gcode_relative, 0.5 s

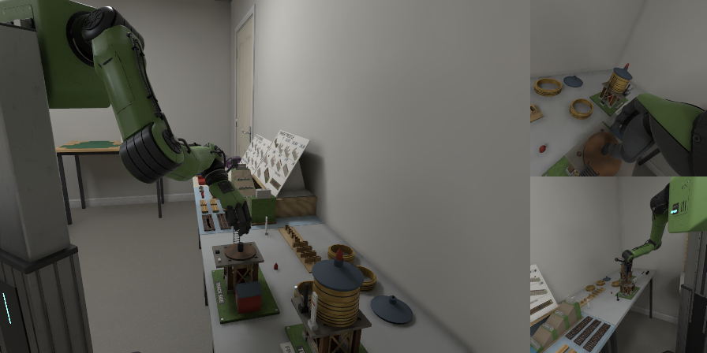R 196 -439 179, 6 -16 -99, -51 -85 11, 24, tips 15 27 124, 24 66 125, 6 66 125, -10 40 66. Base. Camera -434 -819 524, 87 42 -26, 44 -90 3

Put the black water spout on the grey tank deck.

G91 G1 X0.3 Y0.3 Z16.2 A-0.8 B-1.3 C2.0 S23.6
